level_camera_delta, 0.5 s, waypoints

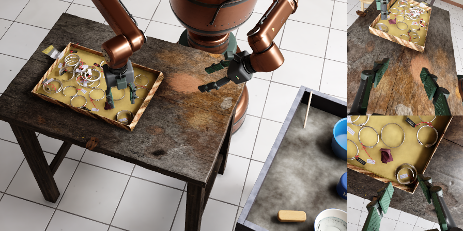R -180 1347 1061, -1 100 3, 96 0 28, 61. L 125 1287 1113, -69 68 25, 31 -3 95, 76. Camera 1459, 0 80 59, 100 0 0

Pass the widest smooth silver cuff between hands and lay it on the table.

R500574501500502500500 L500500500
